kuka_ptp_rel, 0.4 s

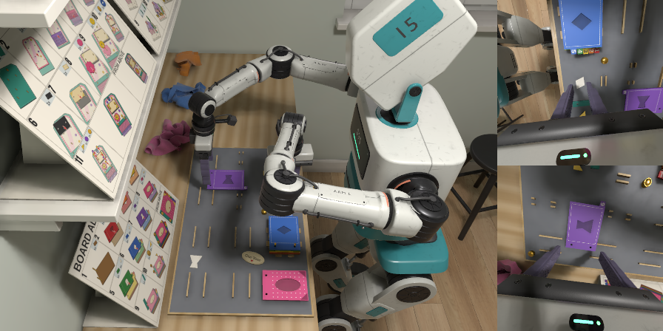R joints 94 23 -98 69 96 -86 45, 565 -141 868, 0 0 -100, -1 100 0, 97. L joints 99 0 -99 104 97 -79 18, 312 -70 862, 0 0 -100, 100 9 0, 33. Torso joints 304. Base. Camera 417 828 1863, 1 -70 -71, -100 -2 1

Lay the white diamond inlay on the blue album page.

R: PTP_REL {A1 0.06, A2 1.31, A3 0.07, A4 3.10, A5 -0.27, A6 0.14, A7 1.79}
L: PTP_REL {A1 -1.63, A2 -0.41, A3 -1.67, A4 -0.25, A5 -1.94, A6 1.27, A7 0.29}
